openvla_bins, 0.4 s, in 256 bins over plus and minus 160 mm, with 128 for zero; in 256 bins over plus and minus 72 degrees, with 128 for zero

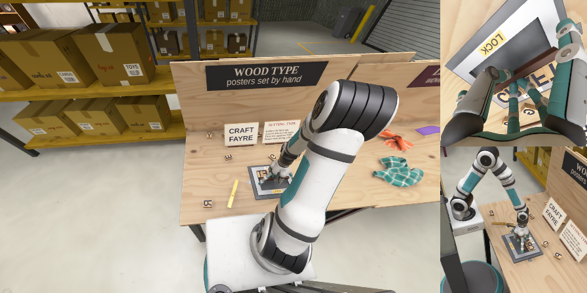R 321 181 859, 0 64 76, -9 -76 64, 11, tips 0 -14 146, 98 -31 140, 8 11 146, -8 11 147, -101 -33 139. Base. Camera 835, 0 -64 -77

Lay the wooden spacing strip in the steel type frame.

128 133 134 128 128 128 0 128 128 128 128 128 128 128 128 128 128 128 128 128 128 128 128 128 128
